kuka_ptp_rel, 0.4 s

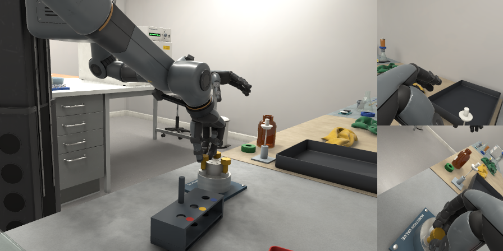R joints 16 79 -60 125 54 -26 -1, 412 -204 97, -1 0 -100, 55 84 -1, 16, tips 16 30 123, 25 62 124, 6 63 124, -14 43 57. L joints -11 34 -24 117 -1 -21 75, 541 152 216, 43 -64 -64, -90 -29 -32, 96, tips 17 13 122, 29 -106 123, 6 -107 125, -18 -107 121. Torso joints 772. Base. Camera 341 -972 337, 4 98 -21, 100 -3 4

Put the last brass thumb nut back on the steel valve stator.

R: PTP_REL {A1 -22.73, A2 -20.70, A3 16.97, A4 1.03, A5 -43.14, A6 -22.65, A7 43.89}
R: GRIP(1.3)
R: SET_middle({middle_x 0.0, middle_y 1.2, middle_z 0.9})
L: PTP_REL {A1 0.11, A2 0.10, A3 0.02, A4 -0.15, A5 0.17, A6 0.08, A7 0.03}
